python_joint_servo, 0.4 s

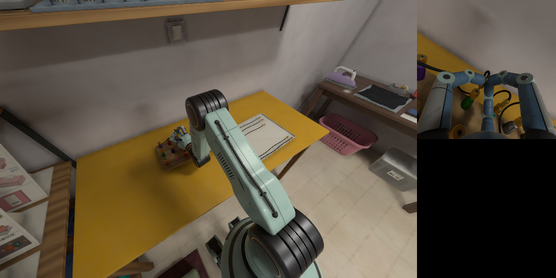R joints 3 52 115 -7 -84 88, 632 -1 114, 100 8 -2, 8 -99 6, 4, tips 0 -11 131, 7 7 132, -4 7 131. Torso joints 266. Base. Head -34 49. Camera 38 166 713, 55 -37 -75, -56 -83 0
arm.servo_j([0.048, 0.915, 2.001, -0.128, -1.474, 1.529])
arm.gripper.move(0.004)
arm.move_thumb(0.000, -0.011, 0.131)
arm.move_index(0.007, 0.007, 0.132)
arm.move_middle(-0.004, 0.007, 0.131)
torso.move(0.266)
base.move(0.000, 0.000, 0.000)
head.move(-0.594, 0.852)

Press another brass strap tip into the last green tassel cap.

arm.servo_j([0.050, 0.946, 1.979, -0.130, -1.492, 1.541])
arm.gripper.move(0.000)
arm.move_thumb(0.000, 0.001, 0.123)
arm.move_index(-0.008, -0.004, 0.117)
arm.move_middle(0.007, -0.005, 0.118)
head.move(-0.593, 0.851)
